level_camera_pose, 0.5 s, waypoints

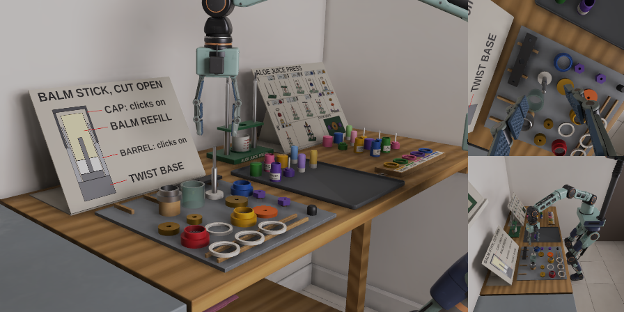R -36 257 1223, -1 100 0, 100 1 -4, 68. Base. Camera 441, 0 26 97, 100 -1 0
R491564556499600500600501496068 B500500500

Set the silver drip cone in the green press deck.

B499575502
